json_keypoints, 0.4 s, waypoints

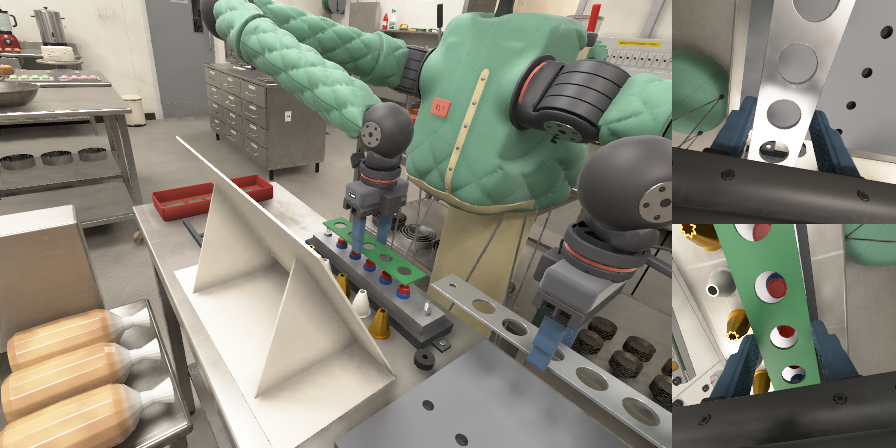R 510 168 935, 0 -1 -100, -100 -7 0, 51. L 489 497 964, 0 0 -100, 100 5 0, 52. Camera 888 602 1273, -50 -73 -47, -84 53 7
{"right": {"points": [509.2, 168.5, 1054.8, 544.9, 170.2, 934.8, 474.1, 165.3, 934.7]}, "left": {"points": [488.7, 497.6, 1083.8, 524.8, 499.4, 963.9, 453.3, 495.5, 963.7]}}

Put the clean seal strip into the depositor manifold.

{"right": {"points": [507.7, 175.3, 1027.1, 537.9, 176.9, 907.0, 476.9, 173.8, 907.2]}, "left": {"points": [488.8, 496.2, 1085.8, 519.9, 497.7, 965.9, 458.4, 494.4, 965.8]}}
